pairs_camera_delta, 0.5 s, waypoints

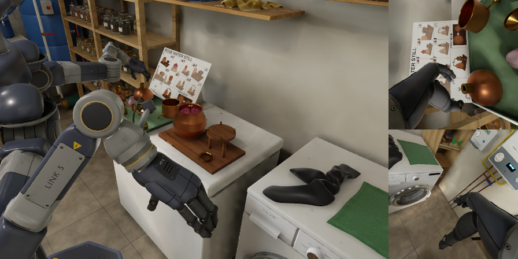R -26 156 498, 1 84 55, 96 15 -25, 96, tips 15 -12 123, 21 106 124, 4 106 125, -13 107 122, -28 104 102. L -309 -299 1549, 7 43 90, -99 -11 13, 58, tips 15 -10 125, 23 -84 125, 7 -83 125, -10 -40 66, -21 -39 60. Base. Camera 712, 2 -85 -53

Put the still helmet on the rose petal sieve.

R: position x=+0 y=+0 z=+0 | L: position x=+0 y=+36 z=+28 grip=-18 thumb thumb_x=+0 thumb_y=-8 thumb_z=+0 index index_x=+0 index_y=+12 index_z=+1 middle middle_x=+0 middle_y=+11 middle_z=+0 ring ring_x=+0 ring_y=+0 ring_z=+0 little little_x=+1 little_y=+0 little_z=-1 | base forward=+0 left=+0 turn_left=+0.0
